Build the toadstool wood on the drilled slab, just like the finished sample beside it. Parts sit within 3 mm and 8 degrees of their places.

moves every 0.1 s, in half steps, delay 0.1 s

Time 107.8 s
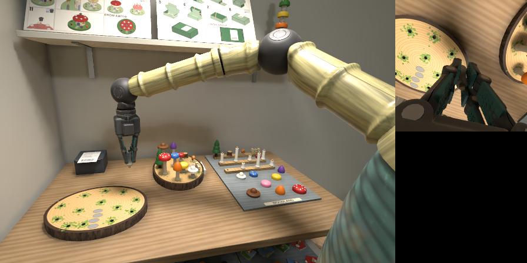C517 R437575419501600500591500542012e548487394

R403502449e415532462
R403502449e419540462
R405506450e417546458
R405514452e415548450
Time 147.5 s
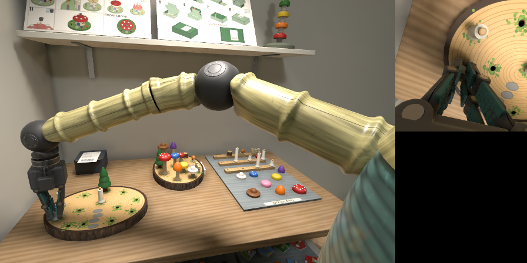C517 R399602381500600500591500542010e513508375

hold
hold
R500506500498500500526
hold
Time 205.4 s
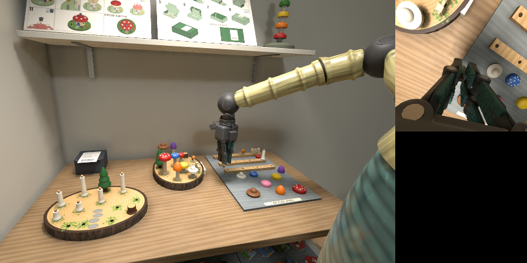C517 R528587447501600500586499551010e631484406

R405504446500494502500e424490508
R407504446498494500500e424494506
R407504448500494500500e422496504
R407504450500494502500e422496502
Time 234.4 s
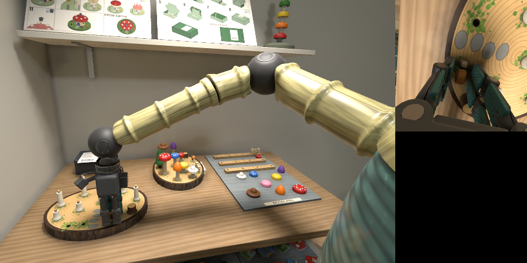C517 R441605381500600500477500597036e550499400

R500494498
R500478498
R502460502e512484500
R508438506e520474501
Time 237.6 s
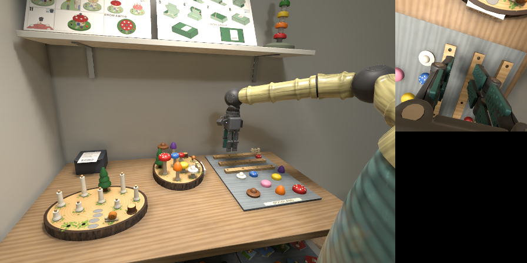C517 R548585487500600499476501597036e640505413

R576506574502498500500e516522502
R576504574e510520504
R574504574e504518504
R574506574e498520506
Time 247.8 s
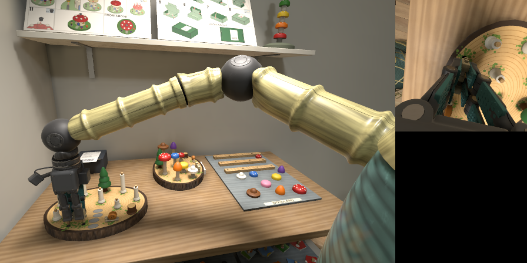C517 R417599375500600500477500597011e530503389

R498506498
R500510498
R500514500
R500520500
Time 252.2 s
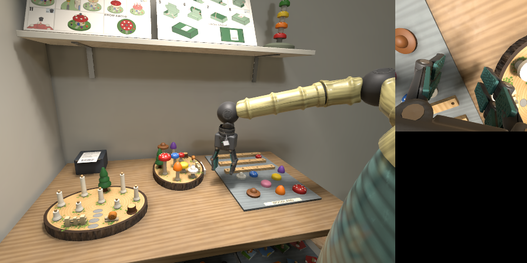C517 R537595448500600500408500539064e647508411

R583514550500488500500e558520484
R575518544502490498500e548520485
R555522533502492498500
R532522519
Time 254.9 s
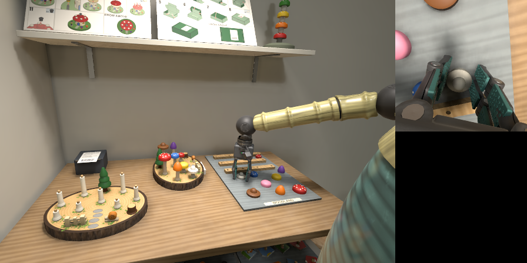C517 R555611459500600500404500529043e658516409

R498482498500500500490
R496460498500500500490
R486438492
R470424483e492470496
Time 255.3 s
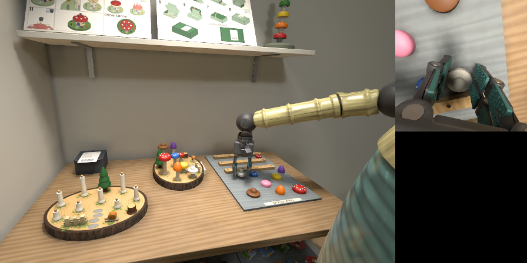C517 R554603458500600500404500529042e658513408

R447426473e474470503
R427438464e456466509
R413458456e440470514
R405474452e432476516
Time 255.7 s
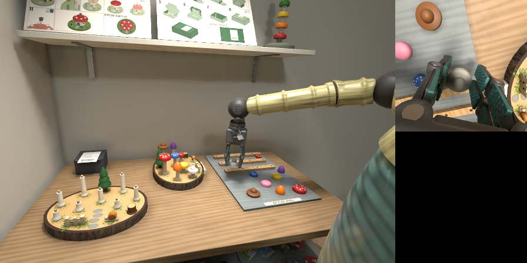C517 R539590451500600500404500529042e649506410

R403486449e428480516
R403492449e424486516
R403494449e422486514
R403494449e418488512
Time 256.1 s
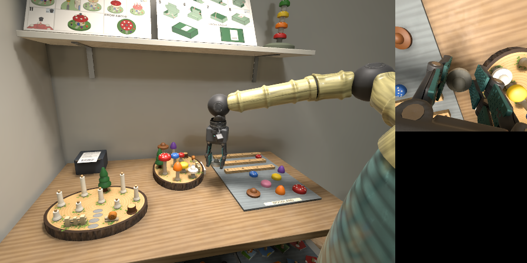C517 R518587440501600500404501529042e631502414

R403496449e418488508
R403496451e416490506
R405494452e416492504
R405494450e414490500
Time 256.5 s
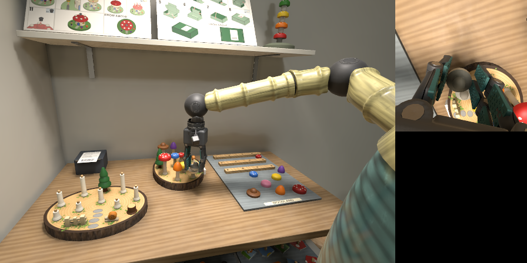C517 R497586429501600500404501529042e612500415

R403494449e412494498
R403494449e410496494
R405496450e410496490
R405496450e410500488
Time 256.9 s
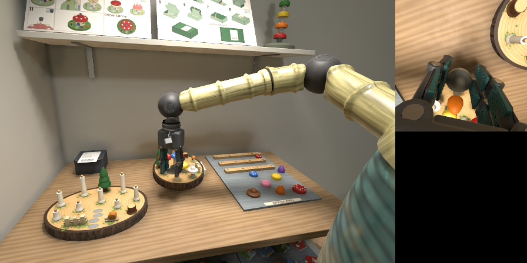C517 R476585418501600500404501529042e591498413

R403494451e410500484
R403496451e408500480
R403496449e409504478
R403494449e411506474
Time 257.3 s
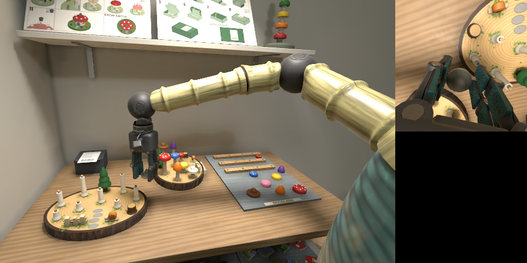C517 R454584407501600500404501529042e571499409

R405494450e411508470
R405494450e411508466
R403496449e411512462
R403496449e413514458
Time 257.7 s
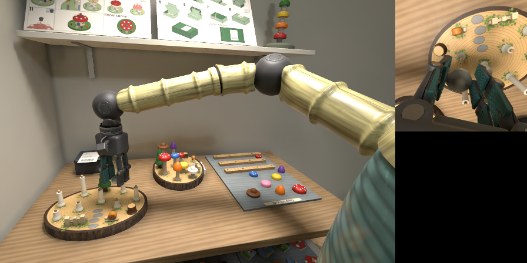C517 R433583396501600500404501529042e550501401

R403496449e411514452
R403498449e411516448
R405506450e411522444
R409516454e417532444
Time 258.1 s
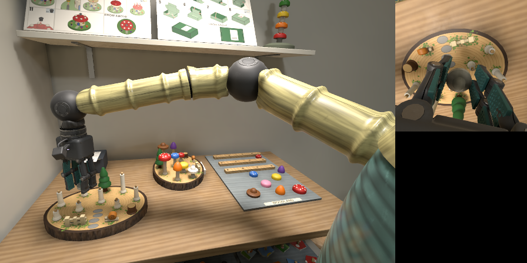C517 R412583385501600500404501529042e530505389

R423532460e427538450
R439544468e445542461
R466546483e469534479
R488538496
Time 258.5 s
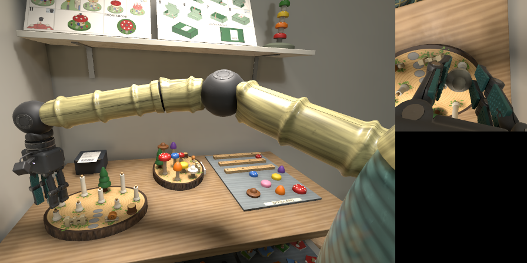C517 R398592377501600500404501529042e517514380

R500522502
hold
hold
hold
hold
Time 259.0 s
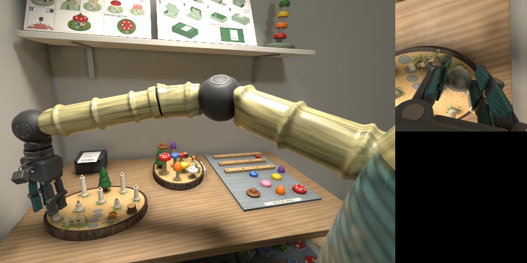C517 R398594378500600500404500529042e516515381

hold
R502498502
hold
R502500500
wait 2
R500504500
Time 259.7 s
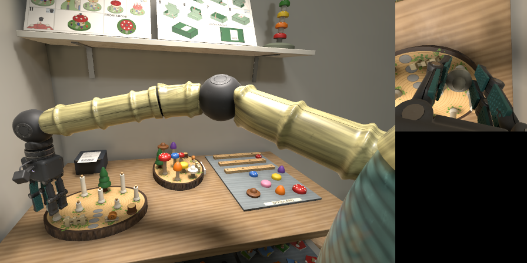C517 R399594378500600500404500529042e517515381

R498508498
R498512498
R500514500
R500514500
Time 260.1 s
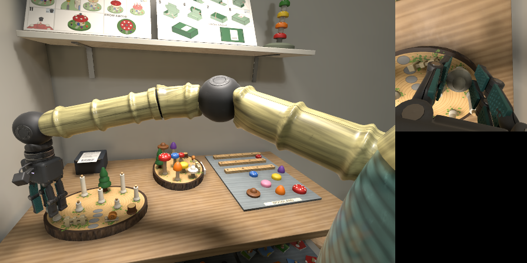C517 R398597378500600500404500529042e516516381

R500514500
hold
R502504500
hold
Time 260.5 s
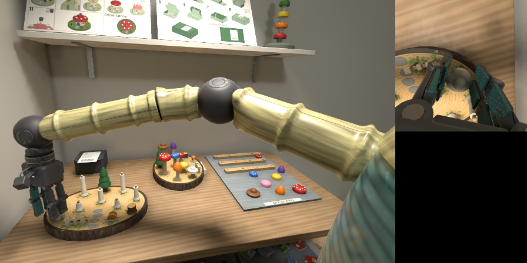C517 R398598378500600500404500529042e516517381

hold
R500504500500500500514
hold
hold
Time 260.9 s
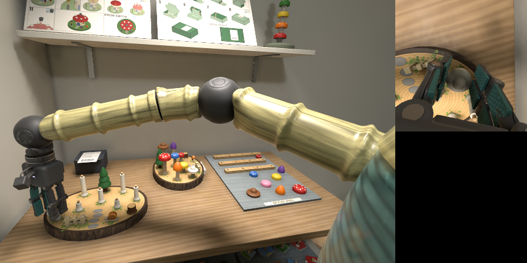C517 R398599378500600500404500529053e516517381

hold
R502488500
R502468500
R504444500e508476502
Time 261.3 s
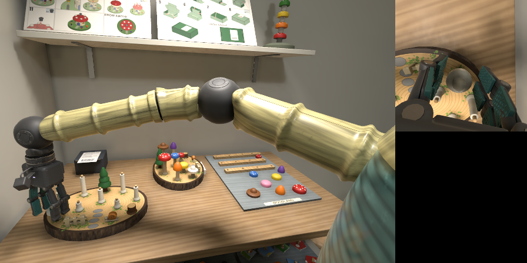C517 R398598378500600500404500529057e516517381

R508424502
R528424513500502500500
R561440526
R587462538498504500500e585460558
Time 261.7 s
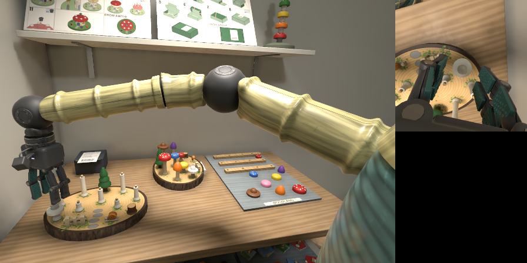C517 R403582380500600501405500530057e524505385

R601482543498504500500e594472564
R603498543498504500500e598476561
R601506543500504498500e595478552
R601510543500506498500e591484546
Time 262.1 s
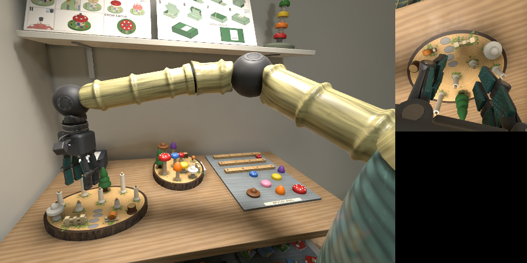C517 R424579389499600500406499533057e545499398

R601512545498506498500e593488542
R603512545498506498500e595492540
R603510543500506500500e597490537
R603512541500506500500e595492530
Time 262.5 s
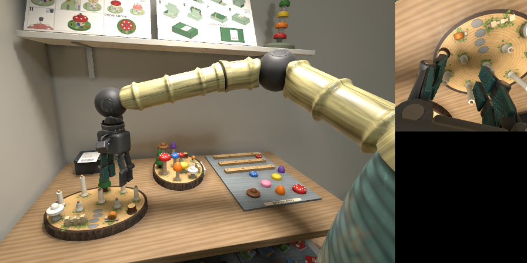C517 R446581398500600500407499537057e566496407

R601512543498506498500e593496526
R599510545498506498500e593498522
R601510543500506498500e596498518
R601510541500506498500e596498514
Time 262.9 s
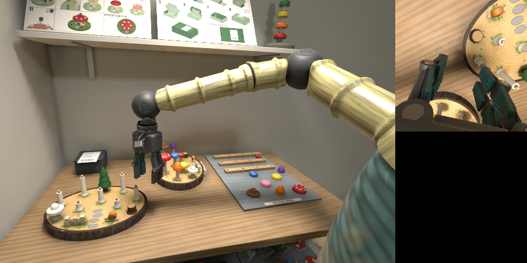C517 R469584408499600500409499541057e588495412

R601508543500506498500e596502512
R599510543500508498500e596504508
R599512543500508500500e596506504
R599510543500506500500e596506500
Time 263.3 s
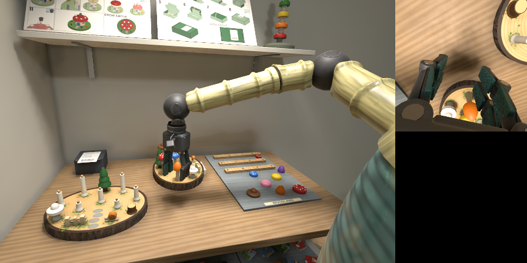C517 R491586417500600500411500546057e610496414

R601510543500506498500e594506496
R601510543500508498500e592510492
R599510541500506498500e592512490
R599510543500506498500e590516488
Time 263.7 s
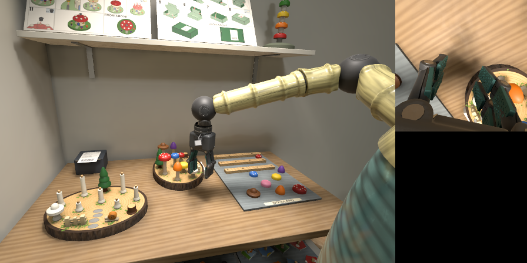C517 R513589427500600500414499551057e631498413

R599510543500506498500
R601510543500506500500
R599508543500506500500e587520478
R599510541500508498500e581524478
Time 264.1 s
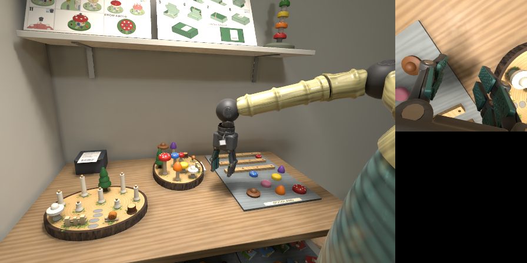C517 R535591436499600500416499555057e651502408

R599512541500506498500e579522474
R599510541500506498500e575522472
R599508541500506498500e573522470
R599508543500506500500e571522468
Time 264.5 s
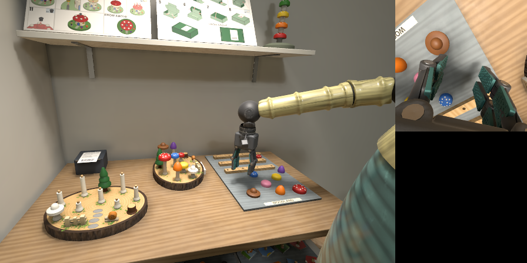C517 R558593446500600500419500559057e668507402

R599510543e567526468
R599512543500504498500e563526468
R599512543500504498500e557524467
R595512538500504498500e551524469
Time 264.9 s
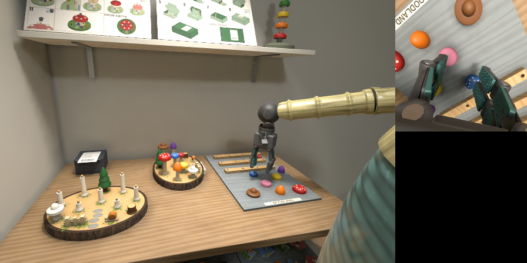C517 R580596455500600500421500561057e682513395

R585514534e545522471
R563520528502502500500e531520481
R534526515
R510522504
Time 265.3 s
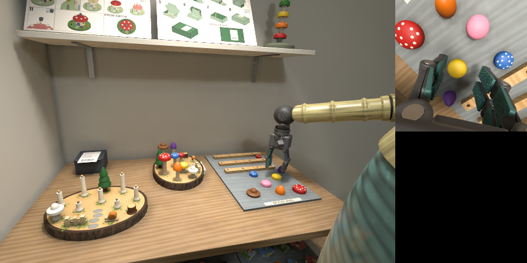C517 R596600462499600500422499563057e690518390

R502510500
hold
hold
hold
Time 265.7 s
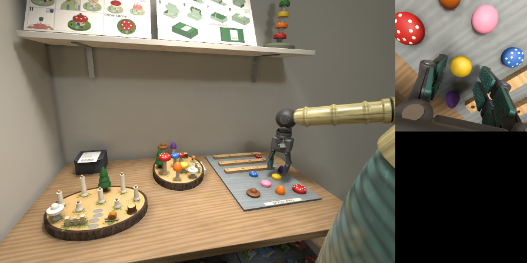C517 R597602463500600500422500563057e690518390

hold
hold
R496498498
hold
R496500498
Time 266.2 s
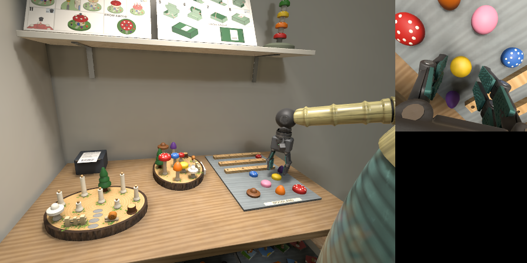C517 R597602462500600500422500563057e690518390

hold
hold
R500510498500500498507
R502524498
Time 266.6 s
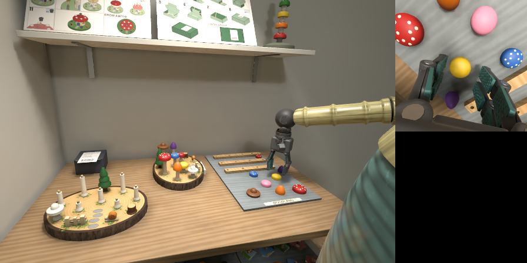C517 R597603462500600500422500563059e689518391

R500530498
R500530500
R498524500
R498516498
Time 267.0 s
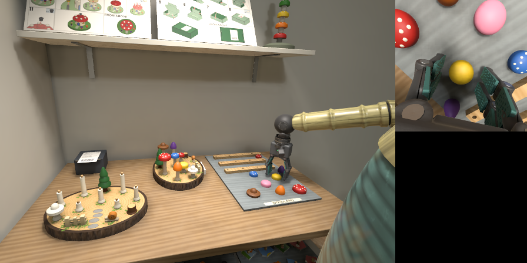C517 R597610462500600500422500563064e688519392

R500508498
hold
hold
hold
R498498498500500500460
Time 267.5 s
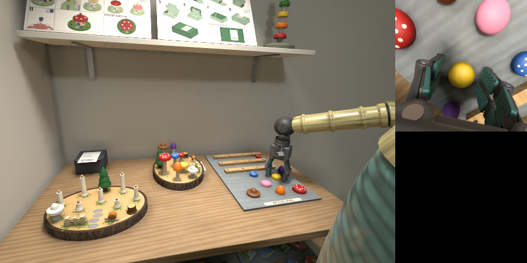C517 R597611462500600500422500563064e688519392

R498498498500500500460
R498498500500500500460
R498500500500500500460
R500500500500500500490
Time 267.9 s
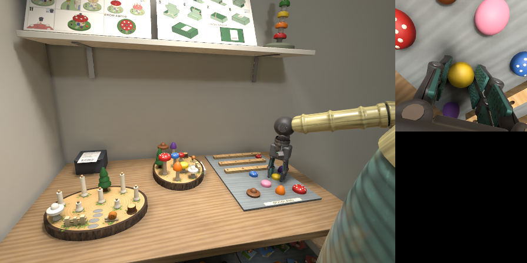C517 R597611462500600500422500563041e688519392

R500500498500500500490
R498496498500500500490
R496484498
R488468496e502498498
R464460485
R439460476
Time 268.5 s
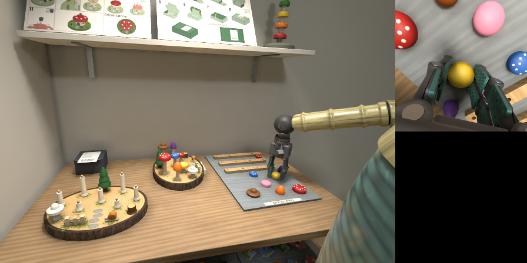C517 R596607462500600500422500563041e688519392

R417466470
R405474466e447472531
R403480461e443478533
R403486463e439478532
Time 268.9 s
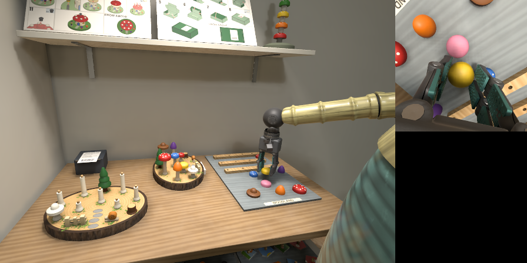C517 R577600454501600500422501563041e676512398

R401488463e435478532
R399488461e431478532
R401488461e429478530
R403488463e425478528
